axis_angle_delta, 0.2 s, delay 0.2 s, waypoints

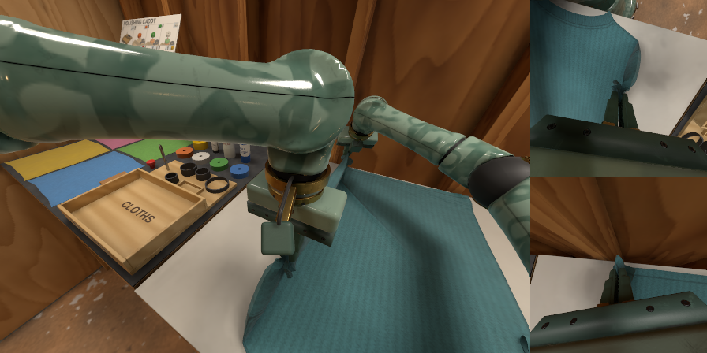R 710 -526 900, 48 -29 -83, -53 -85 -1, 3. L 382 -124 960, -1 -2 -100, 77 64 -2, 4. Base. Head -20 34. Camera 232 -30 1215, 77 -28 -57, -34 -94 0

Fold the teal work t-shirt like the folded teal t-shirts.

right position: -2.0 -1.8 -1.2; rotation: -0.22 -0.38 0.90 3.7; gripper: 0.2
left position: -4.9 -4.6 -1.0; rotation: -0.63 0.78 0.00 8.0; gripper: 0.0
base: 0.0 0.0 0.0
